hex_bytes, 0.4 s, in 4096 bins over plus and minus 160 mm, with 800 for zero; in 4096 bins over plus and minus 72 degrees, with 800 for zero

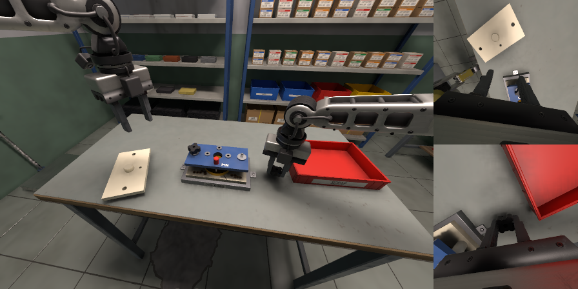R 192 366 302, 0 100 0, 92 0 -40, 31. L -205 196 327, -1 100 0, 53 1 85, 52. Base. Head 1 40. Camera 400, 0 64 76, 100 0 0

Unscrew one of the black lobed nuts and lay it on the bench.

8028158C1800800800CD43E8B43ABC7F48019B886B800800800800800
